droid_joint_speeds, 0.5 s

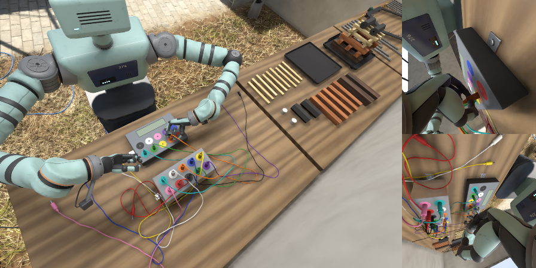R joints 97 64 -58 92 -61 71 -16, 580 -39 1032, 42 90 -10, -68 24 -70, 11, tips 14 23 90, 14 56 92, 5 36 62. L joints 70 79 -55 119 -51 48 31, 474 95 877, 52 -67 -53, 79 61 0, 0, tips 15 -30 89, 15 -48 92, 5 -38 53. Torso joints 119. Base. Camera 786 -38 1584, -35 33 -88, 47 87 14

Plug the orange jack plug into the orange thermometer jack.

[0.00, 0.00, 0.00, 0.00, 0.00, 0.00, 0.00, 0.87, 0.000, 0.000, 0.000, 0.000, 0.000, 0.000, 0.000, 0.000, 0.000, 0.01, 0.00, 0.00, 0.01, 0.00, 0.00, 0.02, 1.00, -0.006, 0.008, 0.007, -0.004, -0.009, 0.013, 0.000, 0.000, 0.000, 0.000, 0.000, 0.000, 0.000]
